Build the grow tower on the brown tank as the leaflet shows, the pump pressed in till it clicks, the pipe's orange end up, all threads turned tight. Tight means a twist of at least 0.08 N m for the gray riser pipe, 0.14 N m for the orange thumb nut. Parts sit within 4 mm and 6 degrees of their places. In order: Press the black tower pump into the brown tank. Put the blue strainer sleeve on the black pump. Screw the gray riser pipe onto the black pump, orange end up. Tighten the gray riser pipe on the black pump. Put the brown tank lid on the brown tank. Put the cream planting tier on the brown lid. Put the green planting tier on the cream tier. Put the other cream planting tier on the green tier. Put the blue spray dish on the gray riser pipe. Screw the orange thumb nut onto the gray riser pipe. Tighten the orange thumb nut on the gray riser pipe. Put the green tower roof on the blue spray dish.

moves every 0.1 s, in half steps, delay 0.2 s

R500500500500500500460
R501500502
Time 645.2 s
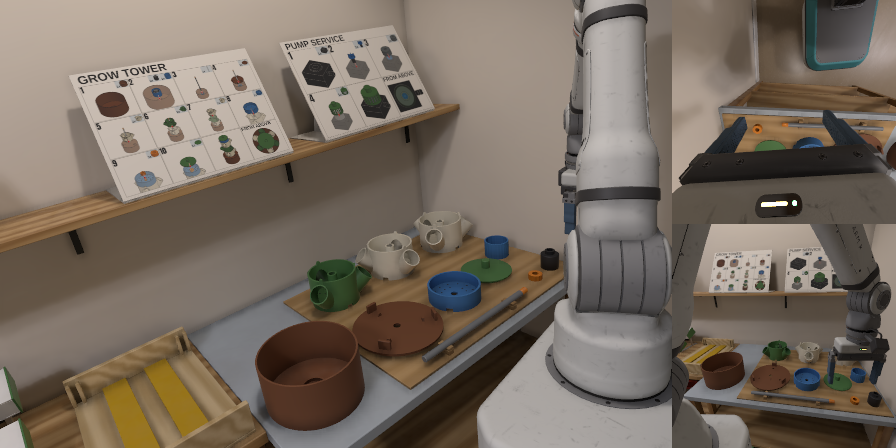C521 R620613491500600501429501429110e595491427

R500502504
R502510516
R504522533
R509536557
R513548578
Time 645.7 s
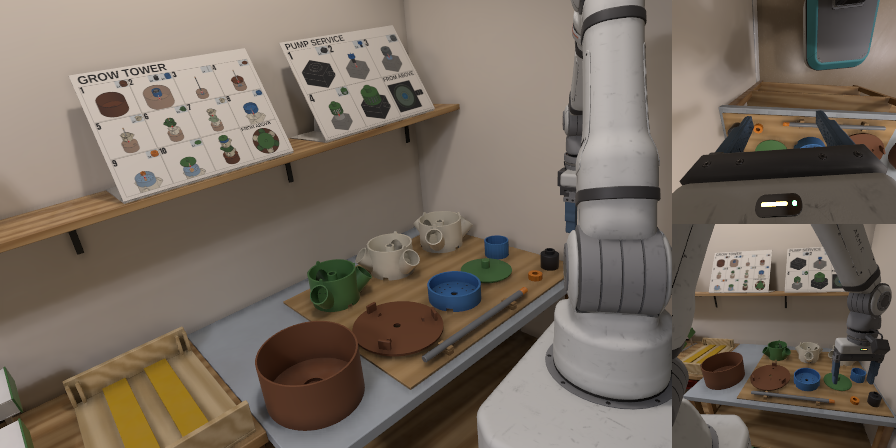C521 R620615494500600501429501430081e596493431

R516558597
R517566605
R517568609
R517568609
R517568609
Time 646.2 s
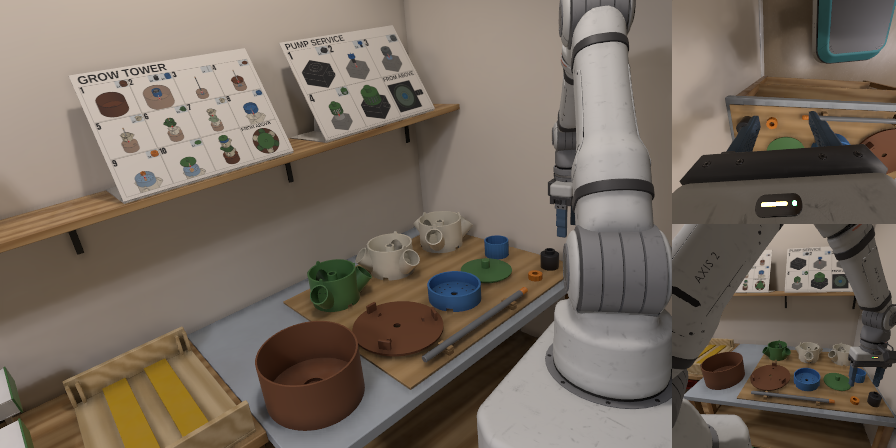C521 R624630518500600500429500430070e602509453

R517570609500500500500
R516570603
R515570593
R512564570
R507556546
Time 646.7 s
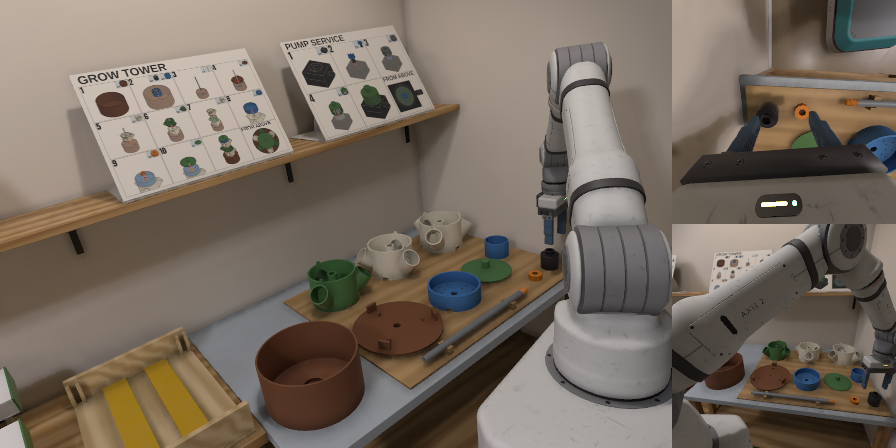C521 R628648545500600499429499430070e606535473

R504542526
R502528512
R501514504
R500506500
hold
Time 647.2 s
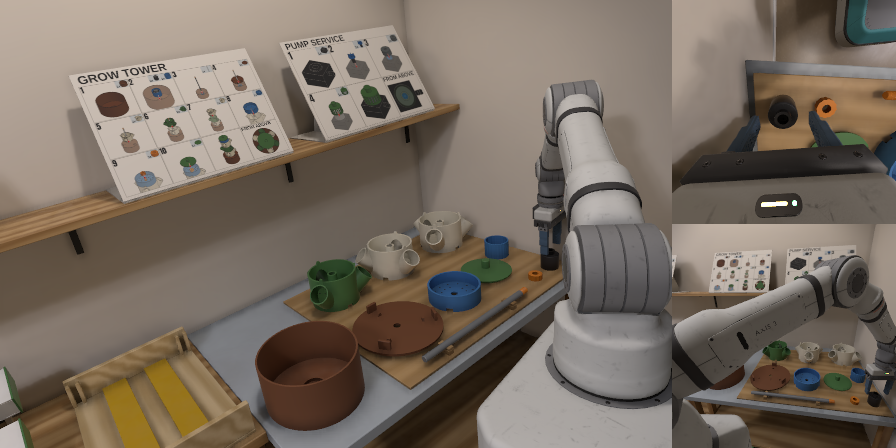C521 R629657552500600500429500430070e607547478

hold
hold
R500502500
R500508500
R499520503
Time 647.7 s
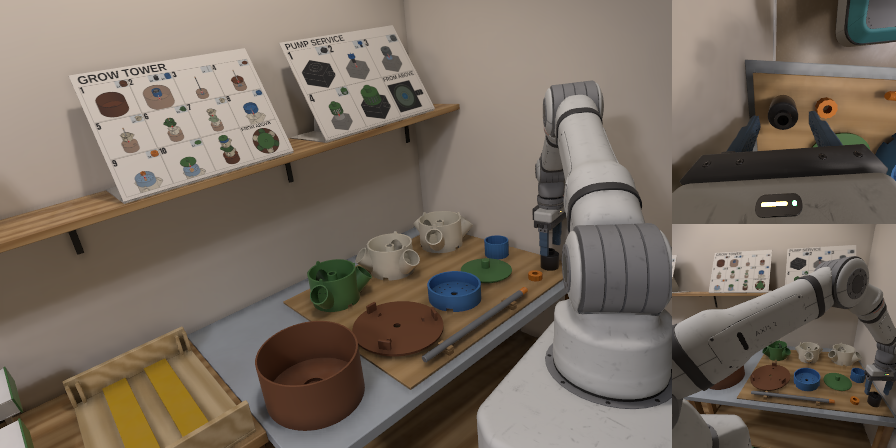C521 R629658552500600500429500430070e607547478

R500532504502500499500
R499540503
R501540502
R500530500
R500516500
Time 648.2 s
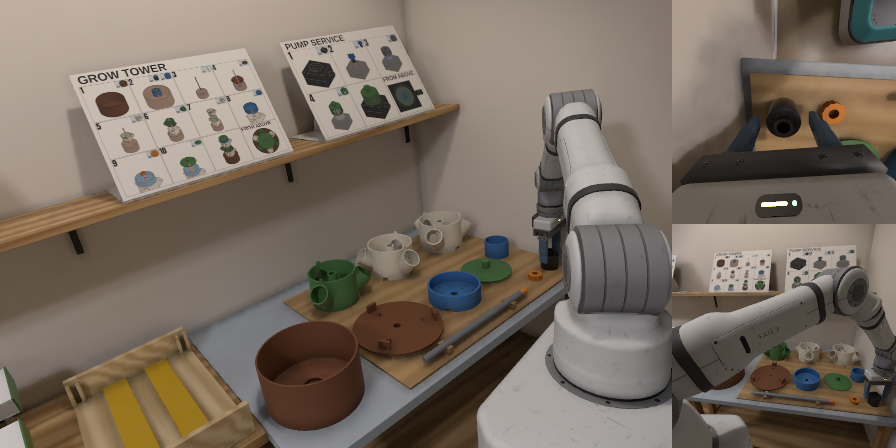C521 R628666552500600501429500430070e608552480

R500506500
R500502500
hold
R500500500500500500460
R500498500500500500460
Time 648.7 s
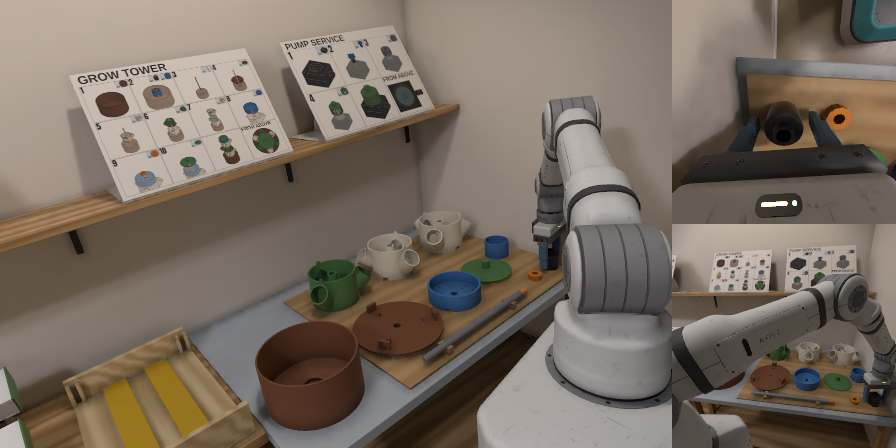C521 R629668552500600501429501430070e608554481

R500498500500500500460
R500498500500500500460
R499500498500500500460
R500500500500500500490
R500500500500500500490
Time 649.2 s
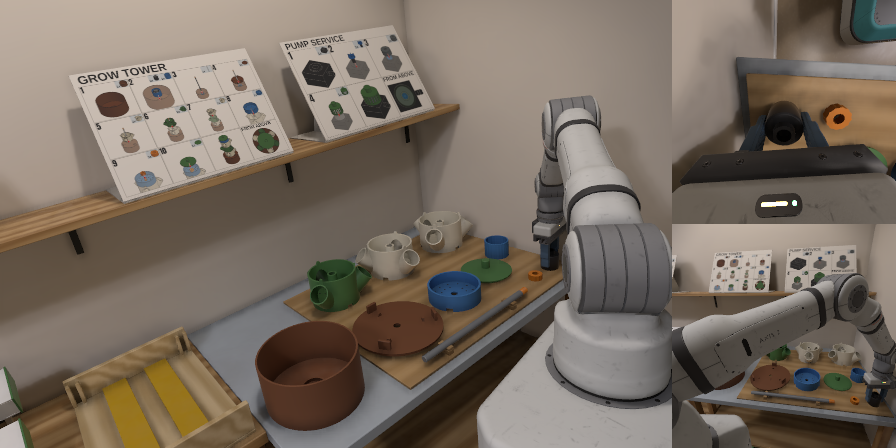C521 R628668552500600501429501430047e608554480

R500500500500500500490
hold
hold
hold
hold
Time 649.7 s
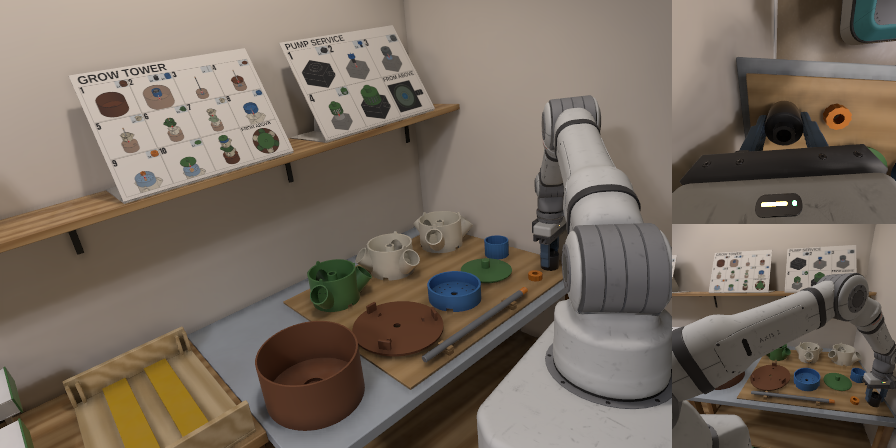C521 R628668552500600501429501430047e608554480

R500496500
R500488500
R500466500
R497444497
R486422492
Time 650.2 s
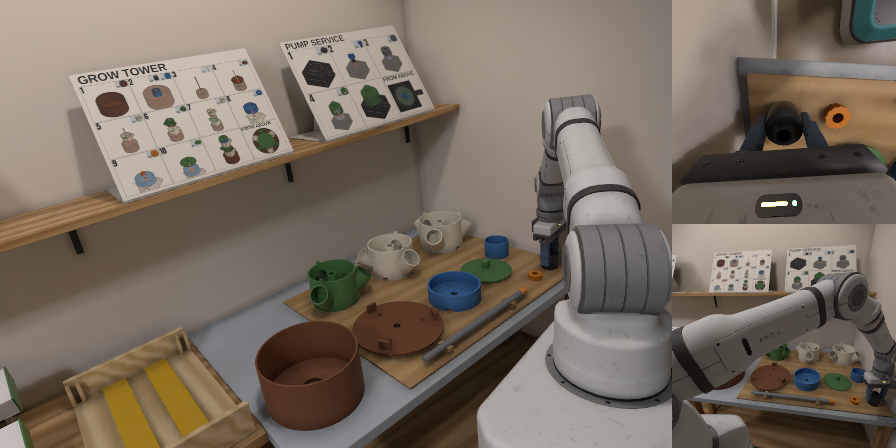C521 R628666552500600501429501430047e608552480

R470414484
R443426469
R419448452
R398468441
R387478435
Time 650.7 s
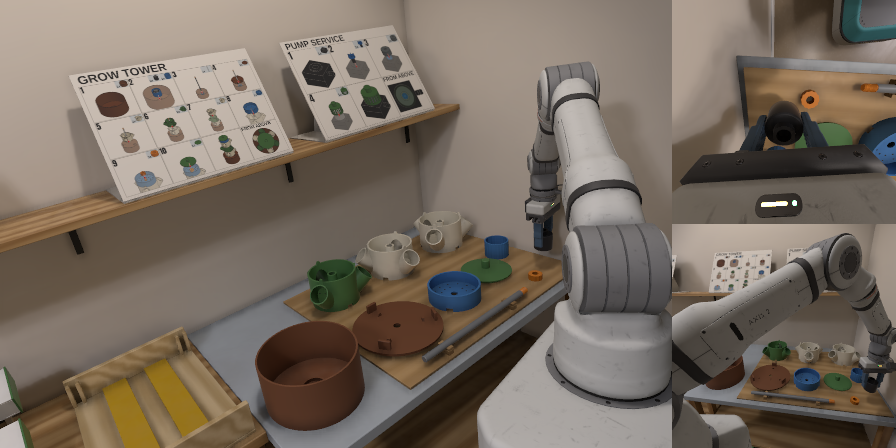C521 R618648546500600501429501430047e601534473

R381484431
R379486431
R379488431
R381486432
R381486431
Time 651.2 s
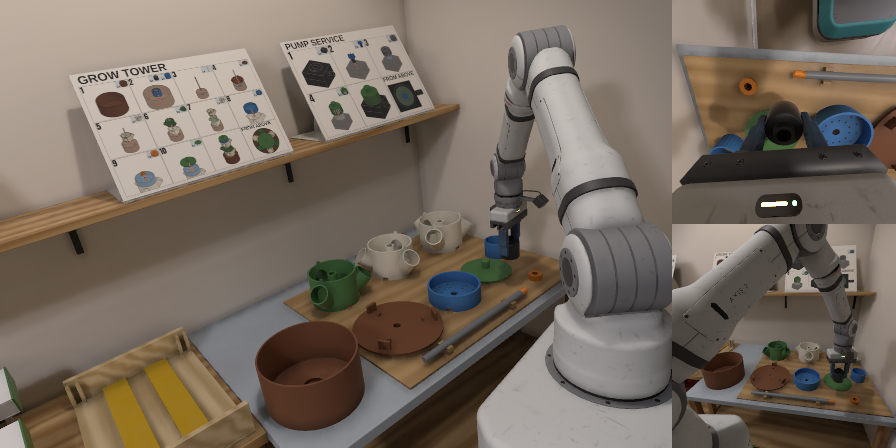C521 R588644529500600501429501430047e584518465

R381486431
R379486431
R380486433
R380486433
R380486433
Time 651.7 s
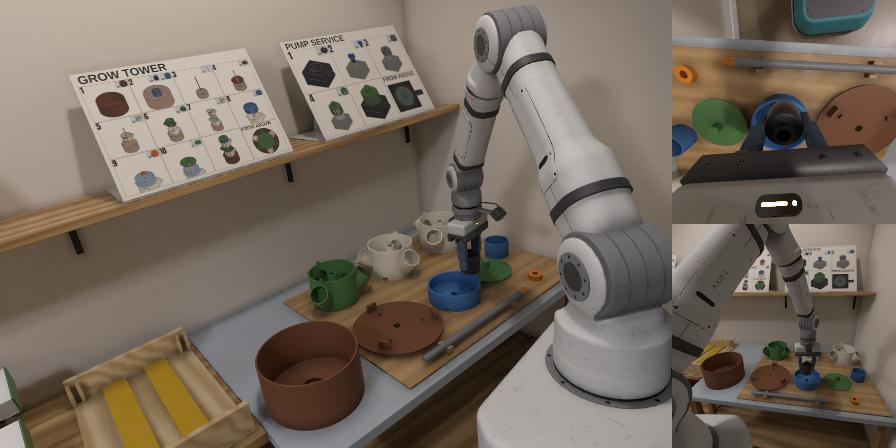C521 R557641511500600501429501430047e568509455

R380486433
R381486431
R379486431
R379486431
R380486433
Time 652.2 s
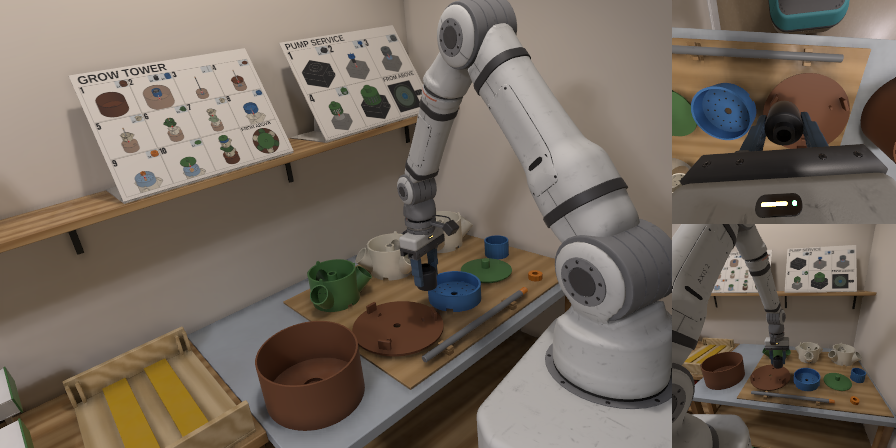C521 R526638493500600501429501430047e552504444

R380488433
R378486434
R378488434
R378488434
R378492434
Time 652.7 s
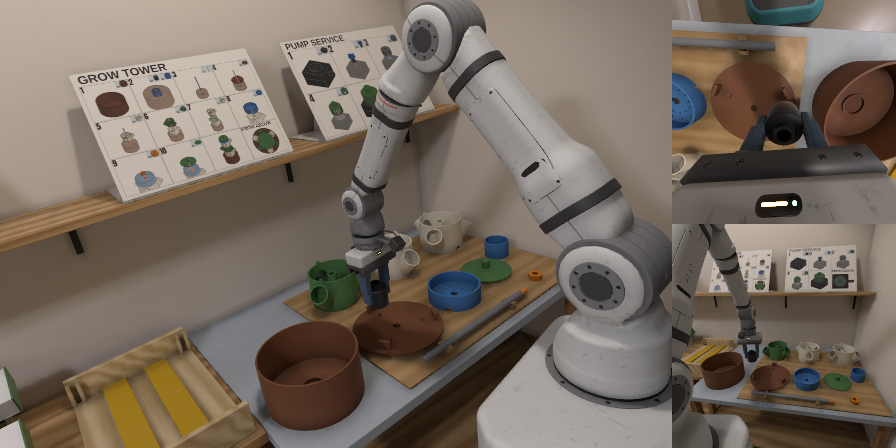C521 R496634475500600501429501430047e537504433

R380500433
R385510435
R402532446
R424554459
R452584476
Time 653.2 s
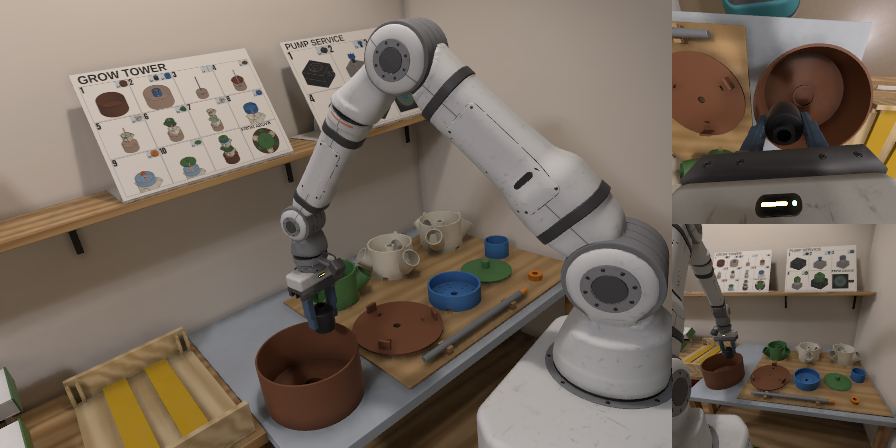C521 R467636458500600501429500430047e521510425

R474602489
R490602497
R498584501
R502556499
R502532499
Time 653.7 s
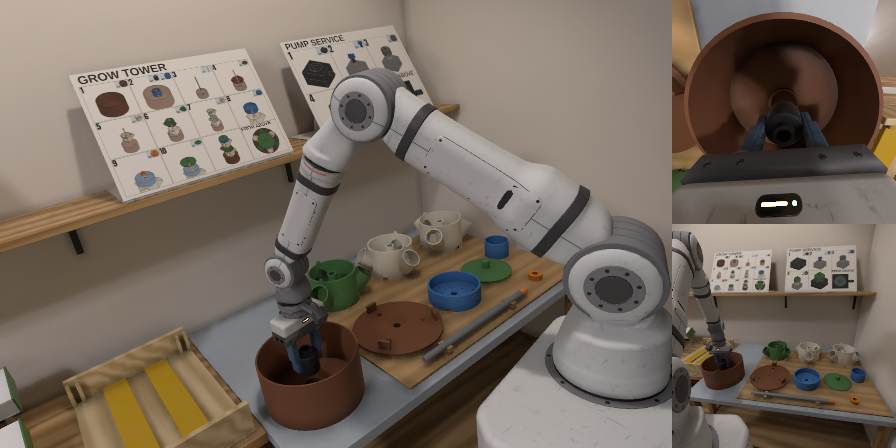C521 R460659455500600500429500430047e508526428

R500514500
hold
R500500500
hold
hold
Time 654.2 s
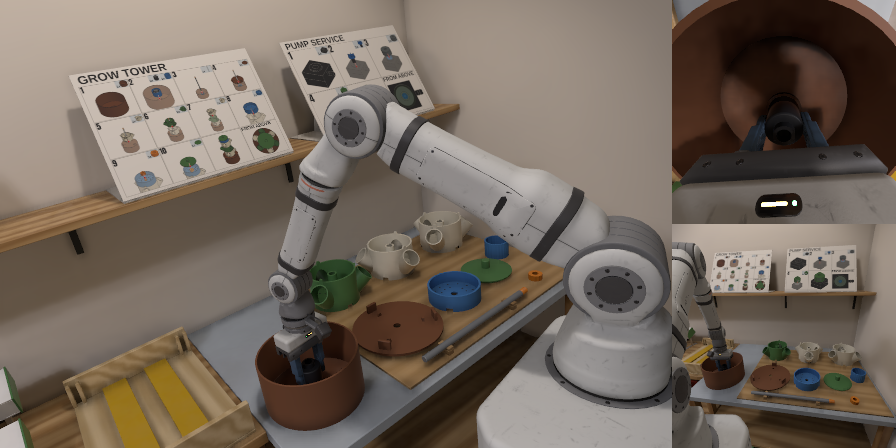C521 R460664455500600500429500430047e506529429

R502500499
R502504499
R502510499
R502514499
R502516499
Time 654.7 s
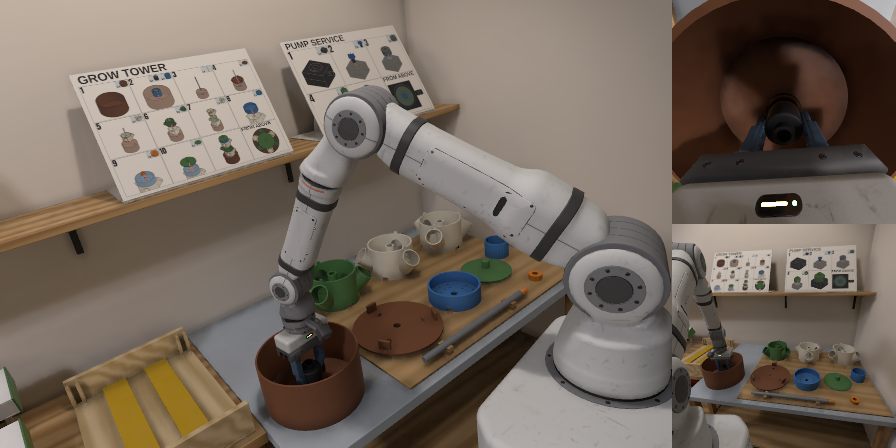C521 R460665455500600500429500430047e506530430

R500516500
R500516500
R500516500
R500522500
R500530500
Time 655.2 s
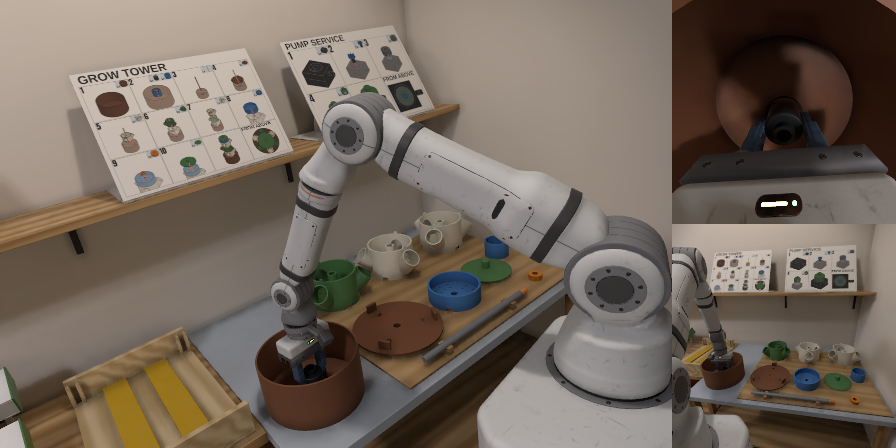C521 R460668455499600500429500430047e505532430

R500534500
R501534502
R501534502
hold
hold
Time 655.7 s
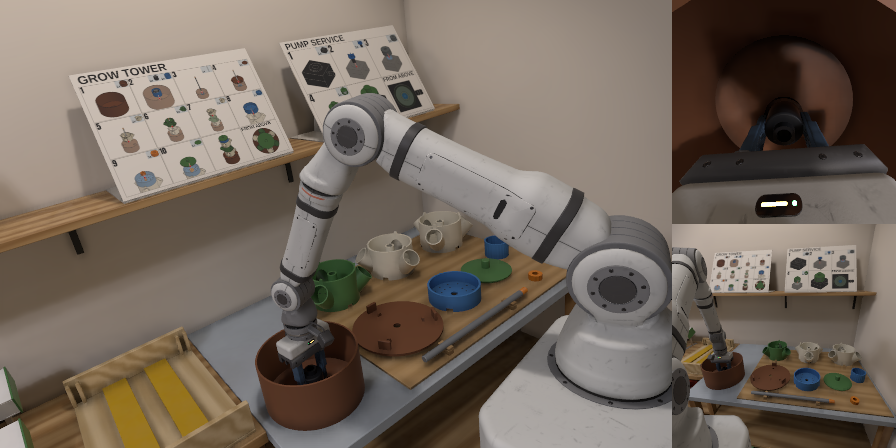C521 R460668455499600500429500430047e504532430

R501530502
R501524502
R501514502
R501506502
R501500502
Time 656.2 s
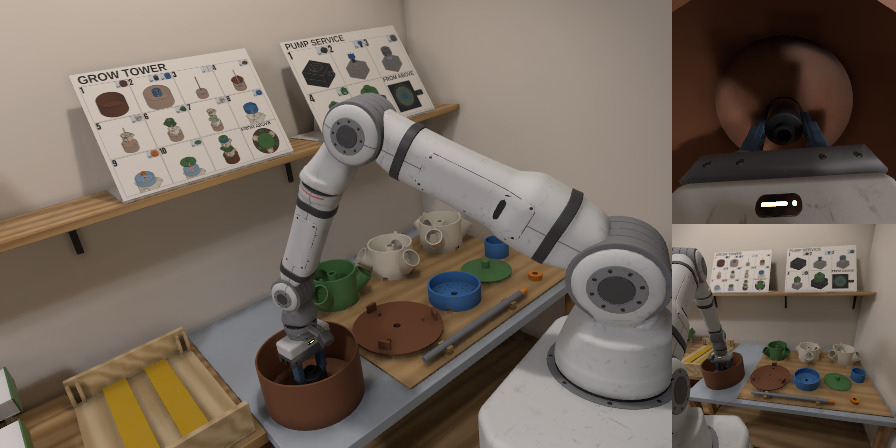C521 R460668455499600500429500430047e505532430

R501496502
R501494502
hold
hold
R500498500
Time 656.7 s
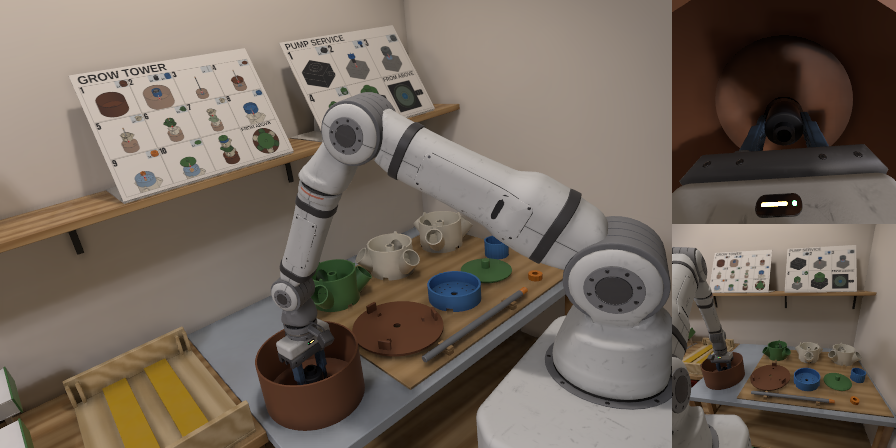C521 R460668455499600500429500430047e505532430

hold
hold
hold
R500498500500500500520
hold
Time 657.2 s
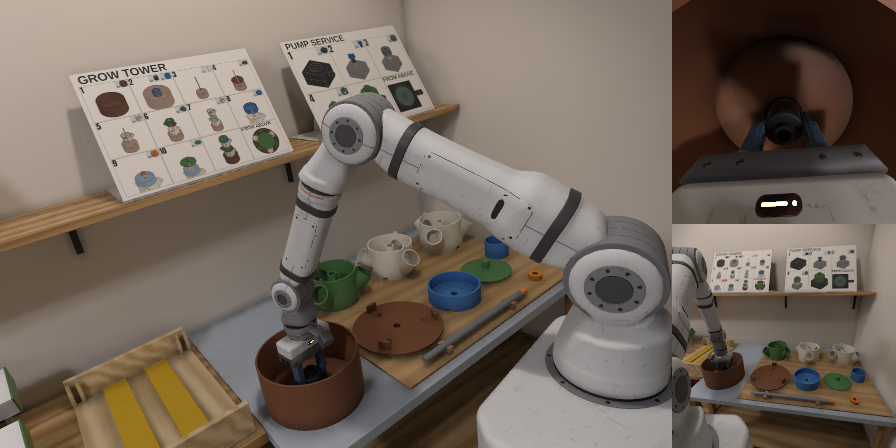C521 R460668455499600500429500430047e505532430

hold
R502500499
hold
hold
hold
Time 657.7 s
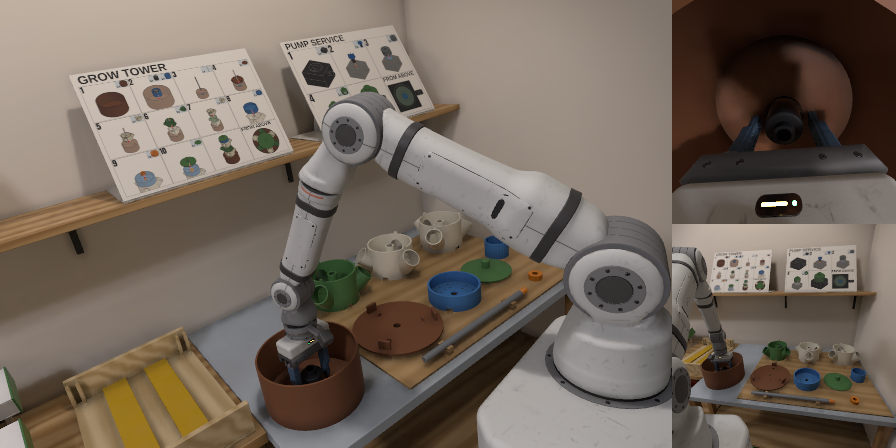C521 R460668455499600500429500430067e505532430

hold
R500494500
R499486503
R499464503
R501442502
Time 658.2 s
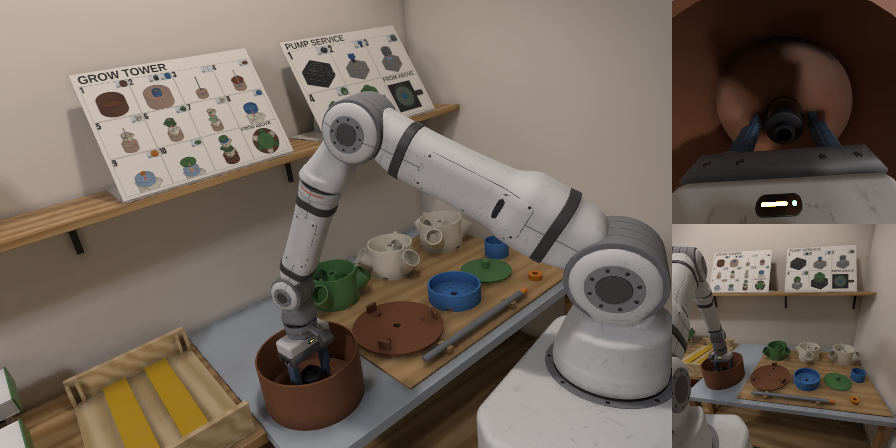C521 R460667455500600500429500430067e505531430

R505414502
R509396507500502500525
R527400524502504499500
R546420542502506499500
R570448565501510502500
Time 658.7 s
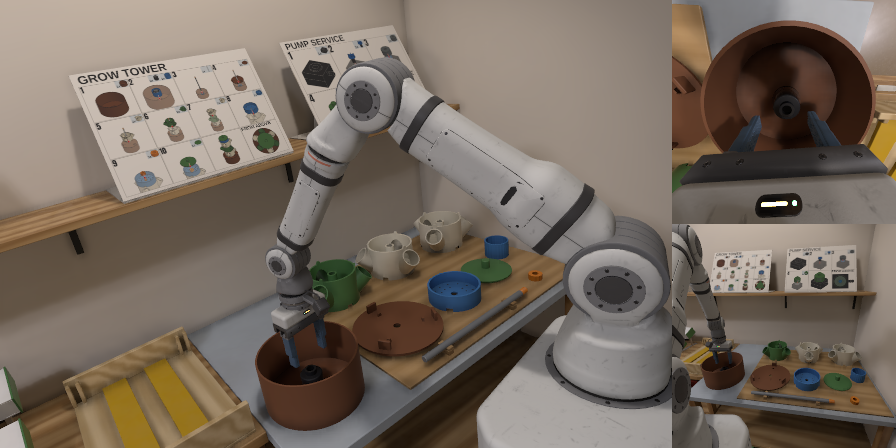C521 R463646457499600501428500430075e515517426

R587468580501512502500
R597480589503512501500
R600484592503512501500
R603486593503512501500
R603486595504514500500
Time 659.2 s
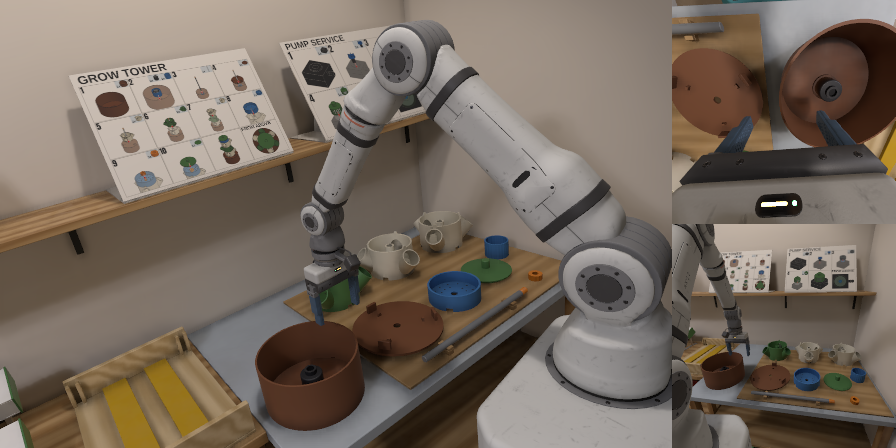C521 R484637477498600502422500438092e531509434

R603486593504514500500
R603486593505512502500
R603484595503512503500
R603486593503514501500
R601486594504514500500
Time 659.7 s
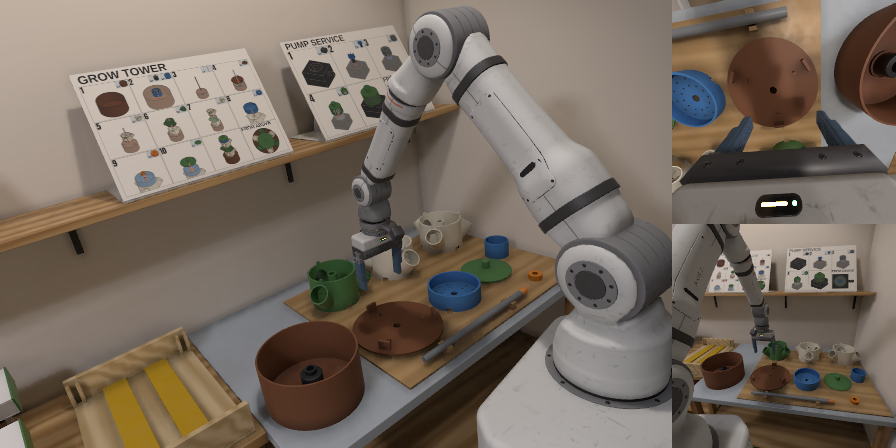C521 R511633501496600506415499447092e546507444

R601486594504512500500
R601484594504512500500
R603486593504514500500
R603486593504514500500
R603486595504512500500
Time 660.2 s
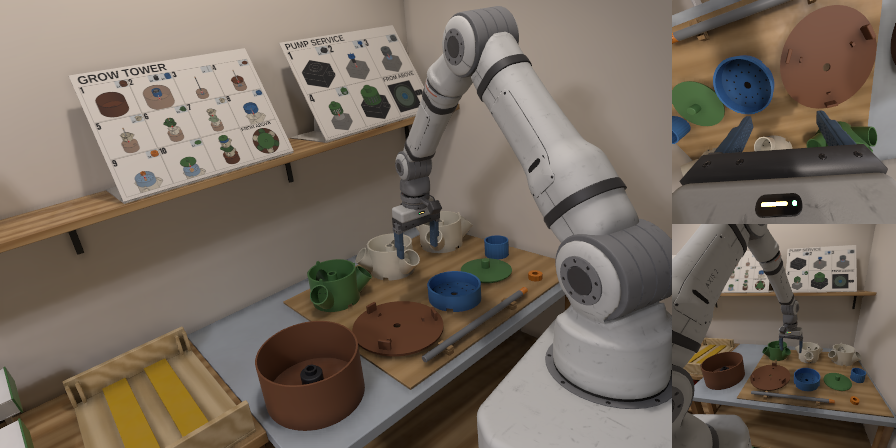C521 R537629526496600509410500457092e560510454

R603490593503512501500
R600496592503514501500
R599510590504514500500
R599522590504512500500
R597536589504512500500
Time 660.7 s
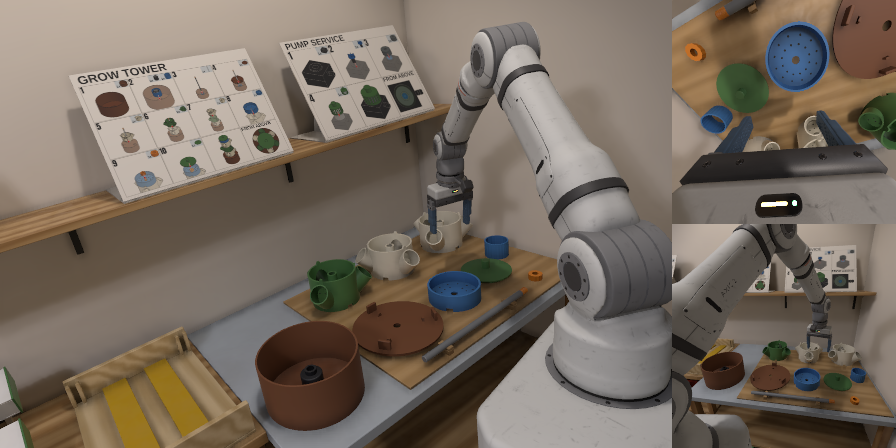C521 R563628550496599512405500468092e573519465

R597546589504514500500
R596552587504514500500
R594554586504514500500
R584558579504512500500
R574562568504510500500
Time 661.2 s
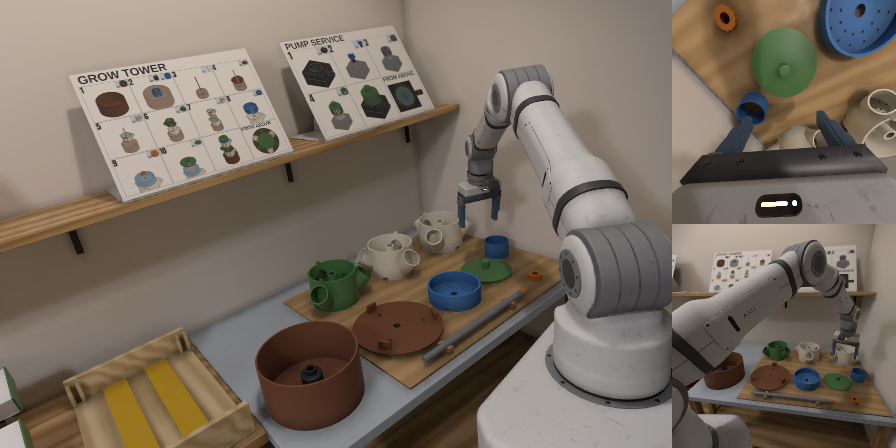C521 R588639572496599515402499479092e586542480

R551562549504506499500
R531558531504504499500
R512544515
R504530505502502499500
R501514502
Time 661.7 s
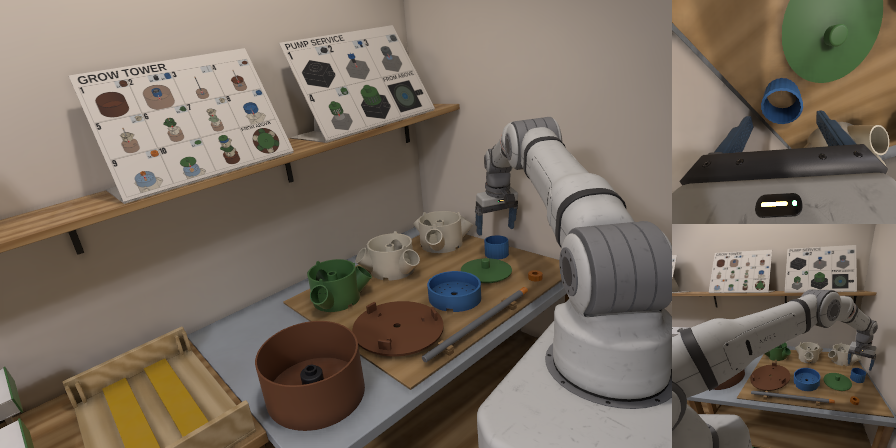C521 R600654584497598517401500484092e592565486

R498506501
hold
hold
hold
R500502500
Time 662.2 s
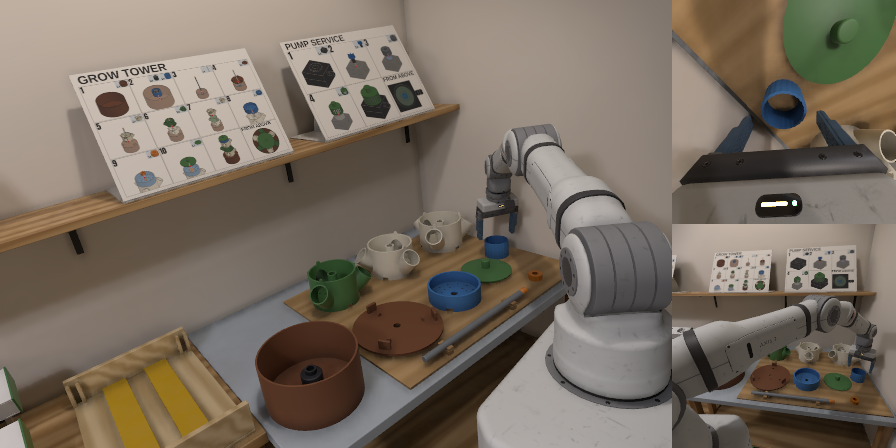C521 R600656584498598518401500485092e592566487

R500506500
R500516500
R500524500
R499536498
R499540498
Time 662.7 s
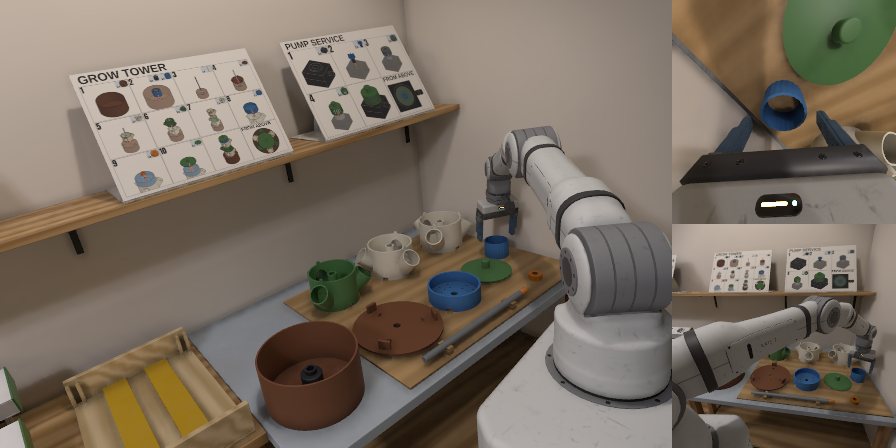C521 R600658584498598518401500485092e592569487

R500540500
R500532500
R500520500
R500508500
hold
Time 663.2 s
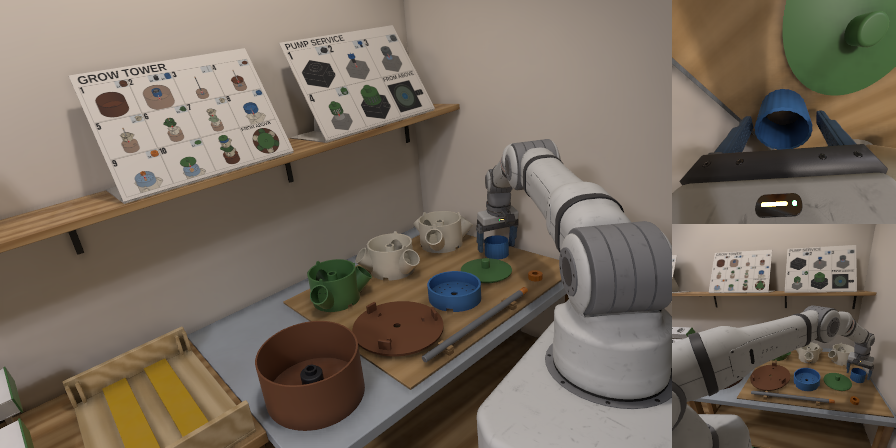C521 R600667584498598518401500485092e592575488

R500502500
R500500500500500500475
hold
hold
hold
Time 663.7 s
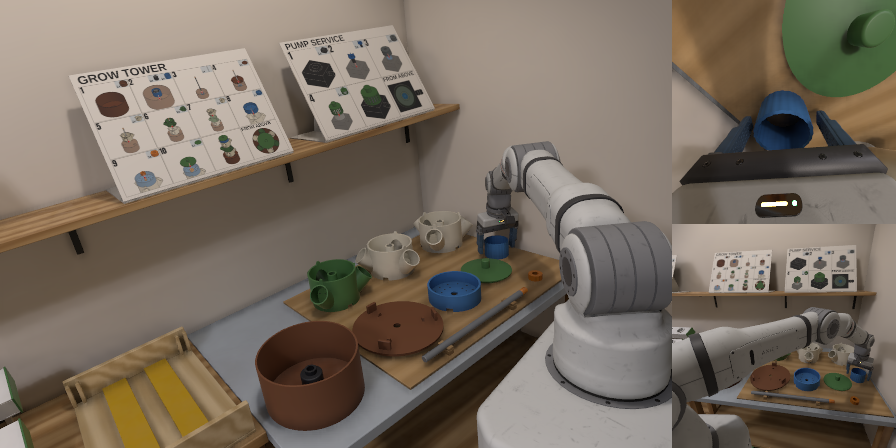C521 R600668584498598518401500485087e592576488

hold
hold
hold
hold
R500496500
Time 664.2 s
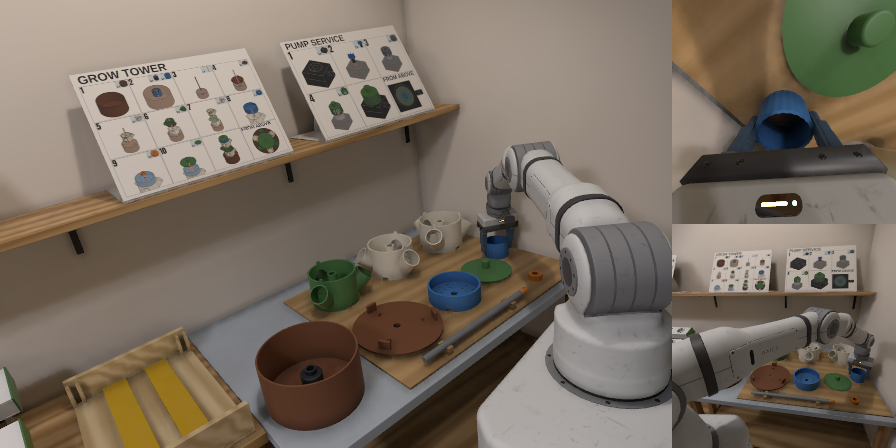C521 R600668584498598518401500485070e592576488

R500488500
R499466498
R499444496
R489422489
R474416478
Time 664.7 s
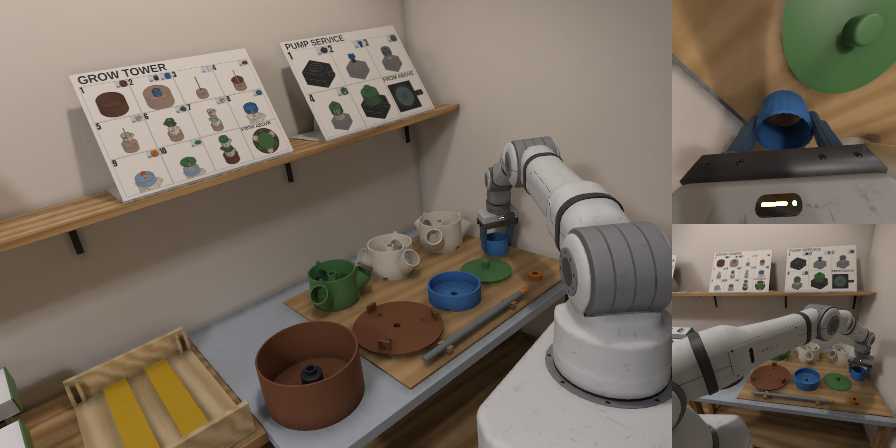C521 R600661584498598518401500485070e592570487

R451428457
R430448435
R412468418
R403478411
R399486406
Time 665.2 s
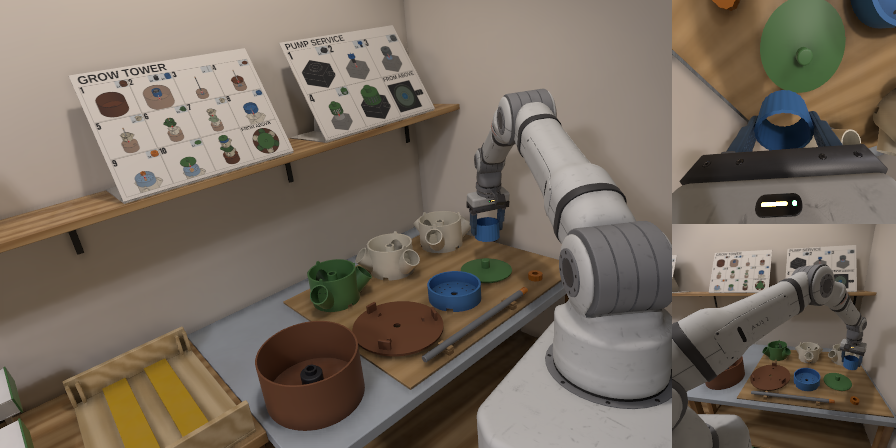C521 R586646571498598519401501485070e584542480

R397488407
R397488405
R397488407
R399486406
R399486406
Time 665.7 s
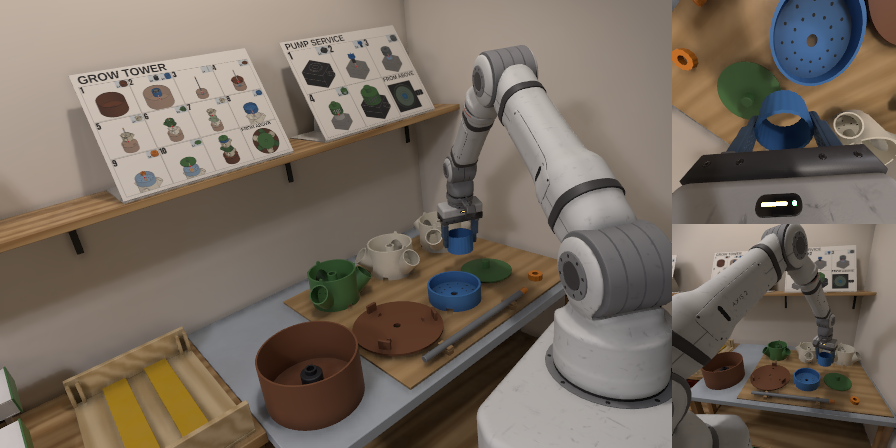C521 R560643547498598518401501485070e570523468

R399486406
R397486407
R397486407
R397486407
R397488407
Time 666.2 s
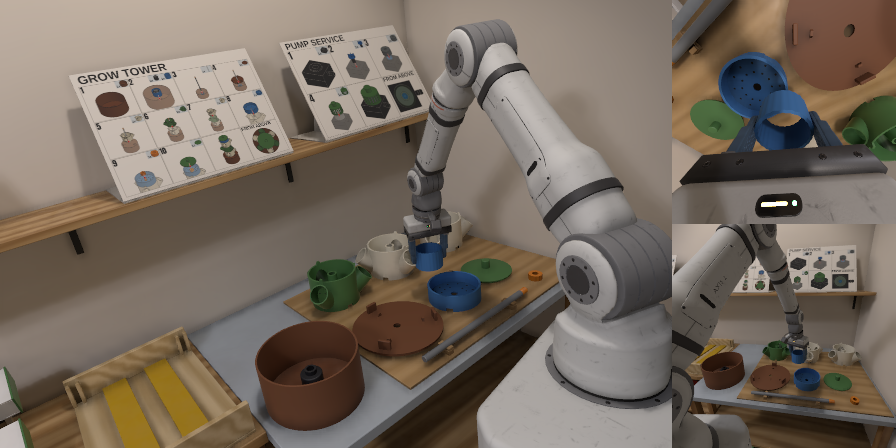C521 R534639523498598518401501485070e556512455

R398488409
R398486409
R399486406
R399486406
R399488406
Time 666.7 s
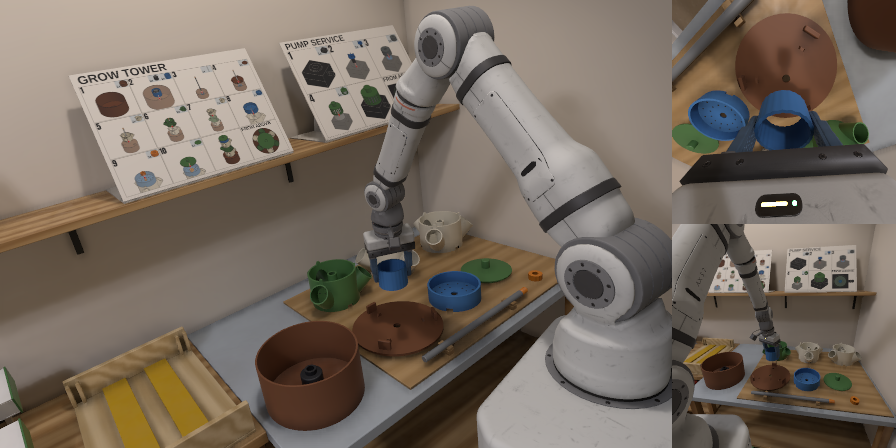C521 R508636499498598518401500485070e543506441

R398488409
R397488407
R397490407
R398496409
R404508413
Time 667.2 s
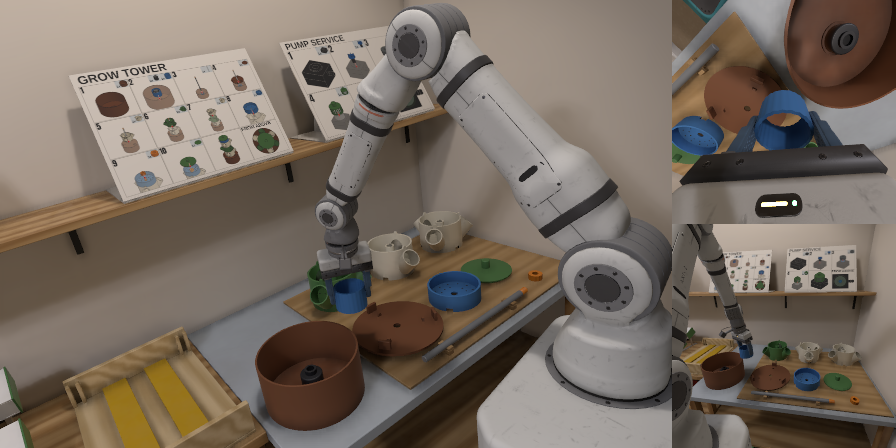C521 R481633475498598518401500485070e531505427

R411520421
R432546436
R453566456
R474578478
R488574492
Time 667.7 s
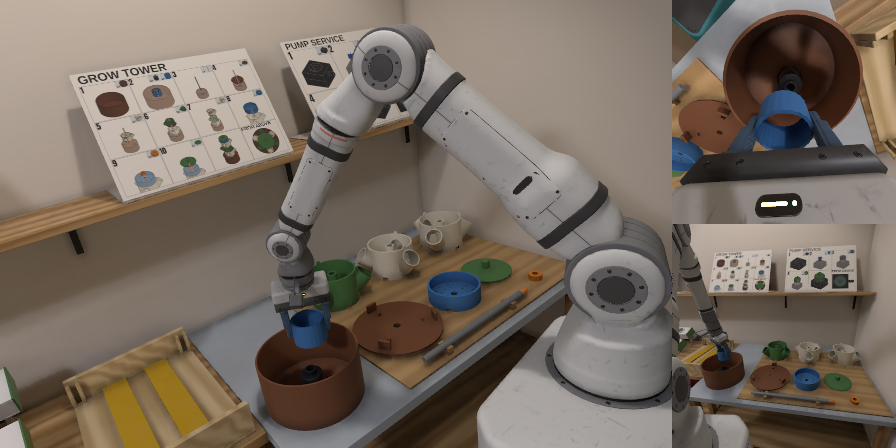C521 R462641457498598517401500485070e516512420

R497554497
R500532500
R502514499
R502506499
hold
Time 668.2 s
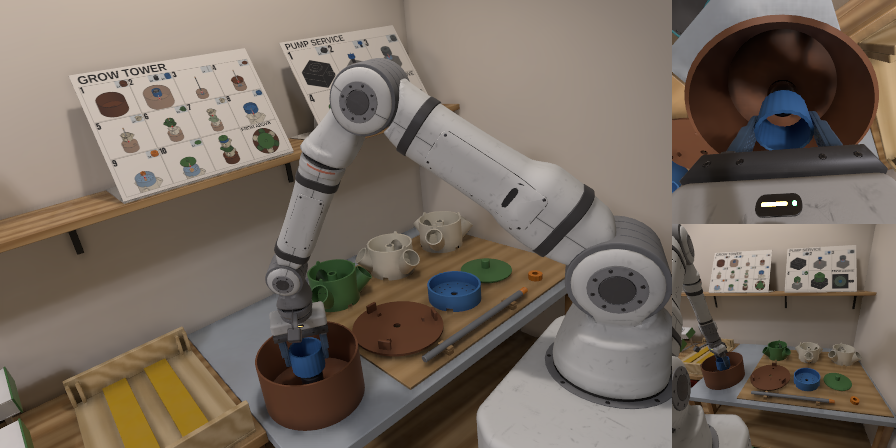C521 R460654455497598517401500485070e510520422

hold
hold
R500502500
R500506500
R503518501
